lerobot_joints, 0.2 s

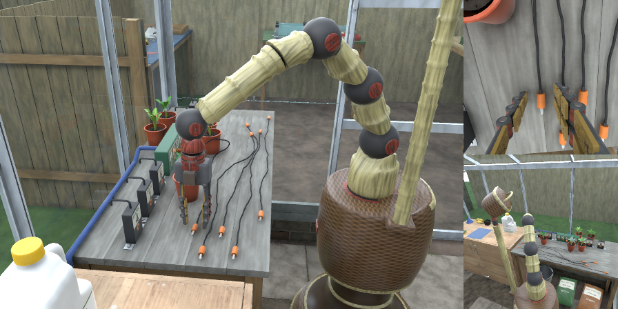R joints -32 27 11 84 4 56 -59, 579 367 34, -1 7 -100, -100 1 1, 45. Torso joints 58. Base. Camera 343 1241 691, 13 -88 -45, -99 -15 0
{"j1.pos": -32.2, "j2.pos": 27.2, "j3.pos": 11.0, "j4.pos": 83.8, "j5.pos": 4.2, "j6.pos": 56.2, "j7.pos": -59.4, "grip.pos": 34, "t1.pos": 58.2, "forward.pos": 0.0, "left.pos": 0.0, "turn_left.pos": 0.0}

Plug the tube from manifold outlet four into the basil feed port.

{"j1.pos": -32.2, "j2.pos": 27.6, "j3.pos": 11.5, "j4.pos": 84.1, "j5.pos": 4.3, "j6.pos": 54.9, "j7.pos": -59.6, "grip.pos": 22, "t1.pos": 58.2, "forward.pos": -0.2, "left.pos": 0.0, "turn_left.pos": 0.0}
